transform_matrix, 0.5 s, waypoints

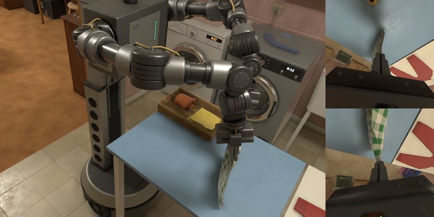R 686 -248 256, 25 -1 -97, 85 49 21, 2. L 622 -46 257, 9 -19 -98, 92 40 1, 2. Base. Camera 769 -894 903, -39 68 -62, 83 55 9
right matrix: -0.472 0.846 0.247 0.686 0.872 0.489 -0.010 -0.248 -0.129 0.210 -0.969 0.256; gripper: 0.002
left matrix: -0.390 0.916 0.094 0.622 0.896 0.401 -0.192 -0.046 -0.214 0.009 -0.977 0.257; gripper: 0.002
base: 0.000 0.000 0.000

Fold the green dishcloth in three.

right matrix: 0.065 0.998 0.017 0.596 0.994 -0.066 0.085 -0.287 0.086 0.012 -0.996 0.281; gripper: 0.003
left matrix: 0.075 0.997 -0.012 0.614 0.979 -0.076 -0.187 -0.057 -0.187 0.002 -0.982 0.281; gripper: 0.000
